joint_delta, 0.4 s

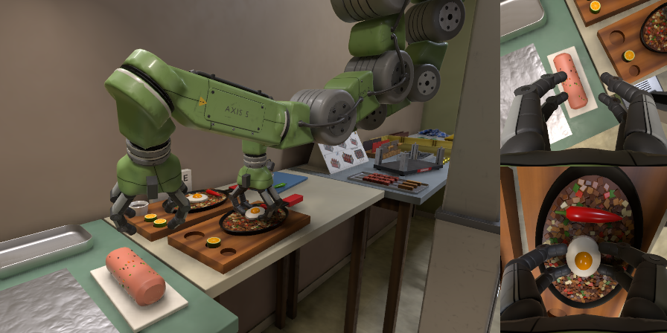R joints -59 13 39 39 137 114 11, 349 211 34, 6 -9 -99, -98 -19 -4, 40, tips 18 -28 131, 18 27 131, -18 28 131, -18 -27 131. L joints 78 -16 69 51 85 -140 50, 285 552 149, 45 -21 -86, -43 -90 0, 49, tips 18 33 147, 18 -33 147, -18 -33 147, -18 33 146. Torso joints 833. Base. Camera -191 801 365, 67 -70 -23, -72 -69 1

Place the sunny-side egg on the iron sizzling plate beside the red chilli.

R501500501500499502498508t500495501i500505502m500505502r500495502 L500500500500500500500501t500500500i500500500m500500500r500500501 B500500500
